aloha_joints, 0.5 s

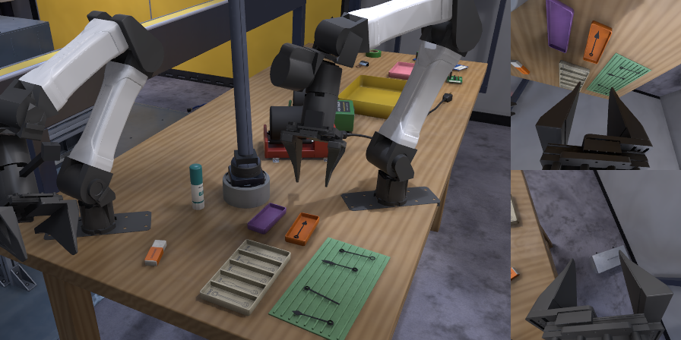R joints -43 -39 151 39 50 97, 299 -326 122, 70 22 -67, 60 -69 40, 75. L joints 73 -25 126 59 109 43, 150 101 116, 41 -22 -88, 44 90 -2, 50. Camera 915 -124 557, -87 14 -47, 16 99 -1
[1.275, -0.435, 2.196, 1.022, 1.906, 0.758, 0.67, -0.744, -0.680, 2.633, 0.689, 0.874, 1.701, 1.00]

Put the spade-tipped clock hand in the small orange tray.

[1.281, -0.481, 2.191, 1.077, 1.911, 0.767, 0.67, -0.744, -0.680, 2.633, 0.689, 0.874, 1.701, 1.00]
